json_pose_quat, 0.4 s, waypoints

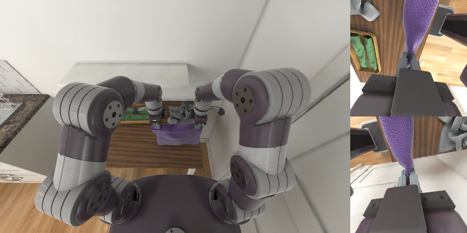R 390 -116 290, 1 0 -100, 100 0 1, 11. L 392 91 291, -1 1 -100, -100 1 1, 13. Base. Head 0 52. Camera 17 0 846, 61 0 -79, 0 -100 0
{"right": {"position": [0.390, -0.116, 0.290], "rotation": [0.005, 0.706, 0.708, 0.003], "gripper": 0.011}, "left": {"position": [0.392, 0.091, 0.291], "rotation": [0.001, -0.704, 0.710, 0.004], "gripper": 0.013}, "base": [0.000, 0.000, 0.000], "head": [0.001, 0.908]}

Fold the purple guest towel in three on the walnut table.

{"right": {"position": [0.394, -0.116, 0.290], "rotation": [0.008, 0.706, 0.708, 0.008], "gripper": 0.008}, "left": {"position": [0.396, 0.091, 0.289], "rotation": [-0.001, -0.704, 0.710, 0.006], "gripper": 0.009}}
